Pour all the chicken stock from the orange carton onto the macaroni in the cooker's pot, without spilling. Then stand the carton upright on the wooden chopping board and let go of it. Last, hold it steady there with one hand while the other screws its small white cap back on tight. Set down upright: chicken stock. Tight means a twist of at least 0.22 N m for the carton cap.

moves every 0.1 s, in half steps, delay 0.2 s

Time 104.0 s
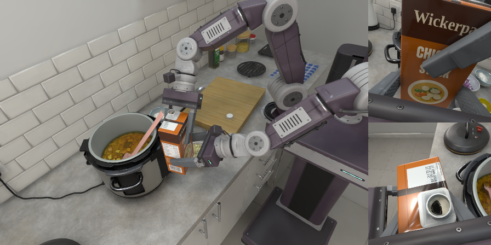C544 R479631367477577441407500536061e555558412 L479645369416542533536499593091e590581349

hold
R504498500500500500500
hold
L504496503
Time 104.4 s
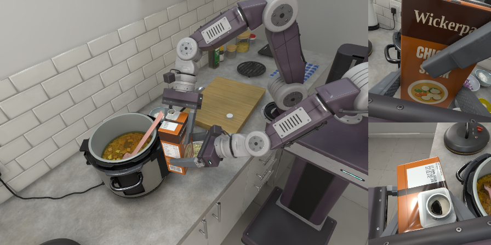C544 R479631367477577441407500536061e555558412 L479645369416542533536499593091e590581349

hold
R504498500
hold
hold
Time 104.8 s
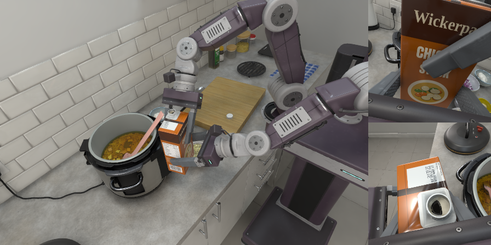C544 R479631368477577441407500536061e555558412 L479645370416542533536499593092e590581349

hold
R502498498500500500531
hold
hold
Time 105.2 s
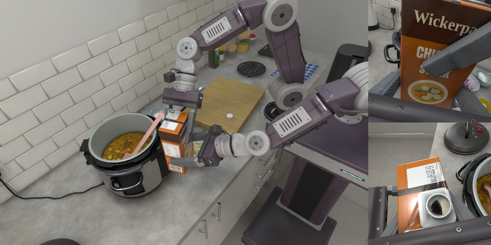C544 R479631368477577441407500536061e555557412 L479645370416542533536499593092e590581349

hold
hold
hold
hold
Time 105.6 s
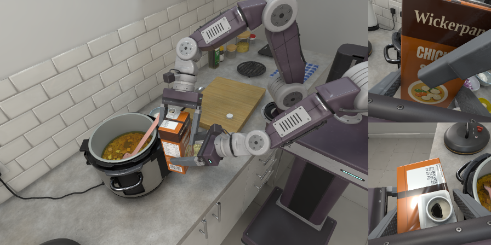C544 R479631367477577441407500536092e555558412 L479645370416542533537500593091e590581349

hold
R504496501
R505486505498500502500
R508474513
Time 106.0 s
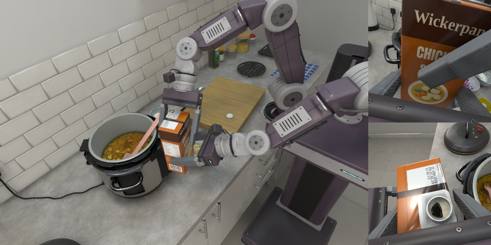C544 R479631367477577441407500536092e555558412 L479645370416542533537500593091e590581349

R516458528
R522442544500502500500
R527438557502504498500
R530446565501506496500
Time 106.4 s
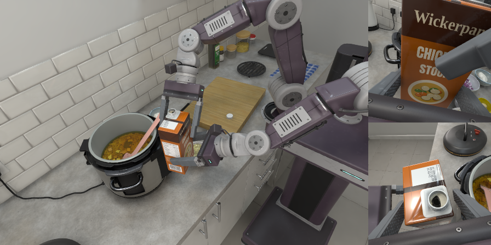C544 R481625372476577440407500536092e558557413 L479645370416542533537499593091e590581349

R535472570501512494500
R539500574503520490500
R544530575502526486500
R546552577504532483500
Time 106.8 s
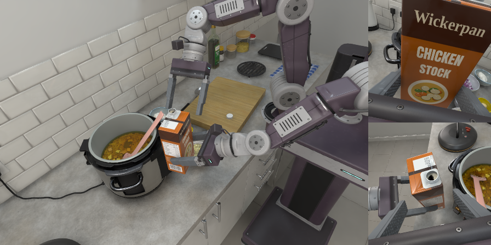C544 R487616386474578442410502543092e566555415 L479645370416542533537500593091e590581349

R546564577504534483500
R548566577506534483500
R548566579506534481500
R548566579506536481500
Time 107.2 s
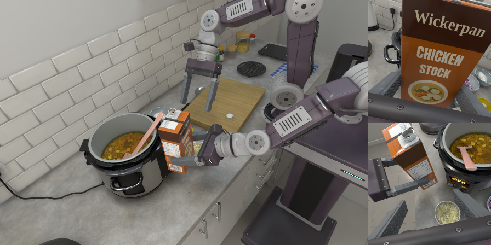C544 R496627402471581450423511563092e573555415 L480645370416542533537500593091e590581349

R548566579506536481500
R548564577506536481494
R543560569506534481500
R540554562506534481490
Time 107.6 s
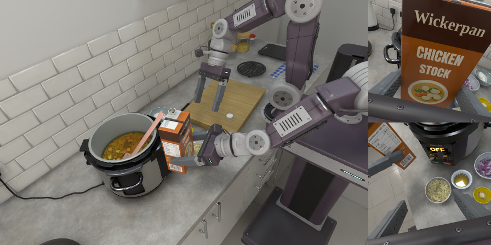C544 R506641418470586459443518580092e575554415 L480645370416542533537500593091e590581349

R533544552506536481500
R527534541506536481495
R522530534506534481500
R520526530506534481496
